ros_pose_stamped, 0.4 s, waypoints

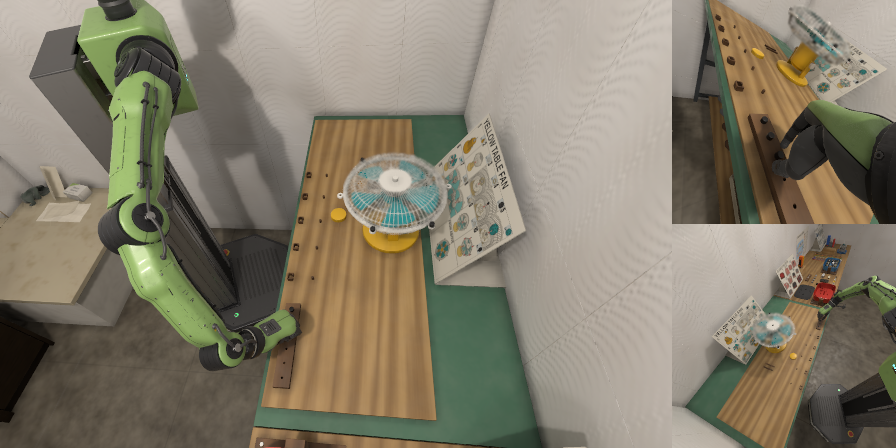R 171 -619 43, 11 5 -99, 91 39 12, 11, tips 15 28 125, 15 66 126, 6 43 74, -10 40 66. Base. Camera 238 -970 887, 16 59 -79, 94 -34 -7
pose: {position: {x: 0.1706, y: -0.6195, z: 0.0432}, orientation: {x: 0.551, y: 0.832, z: 0.051, w: 0.035}}
gripper: {position: 0.0113}
thumb: {thumb_x: 0.0147, thumb_y: 0.0280, thumb_z: 0.1246}
index: {index_x: 0.0151, index_y: 0.0655, index_z: 0.1255}
middle: {middle_x: 0.0065, middle_y: 0.0431, middle_z: 0.0739}
ring: {ring_x: -0.0101, ring_y: 0.0405, ring_z: 0.0656}
base: {forward: 0.0000, left: 0.0000, turn_left: 0.000}

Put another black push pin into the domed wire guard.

pose: {position: {x: 0.1703, y: -0.6193, z: 0.0383}, orientation: {x: 0.568, y: 0.821, z: 0.048, w: 0.036}}
gripper: {position: 0.0117}
thumb: {thumb_x: 0.0145, thumb_y: 0.0272, thumb_z: 0.1242}
index: {index_x: 0.0149, index_y: 0.0652, index_z: 0.1255}
middle: {middle_x: 0.0064, middle_y: 0.0432, middle_z: 0.0742}
ring: {ring_x: -0.0100, ring_y: 0.0407, ring_z: 0.0658}
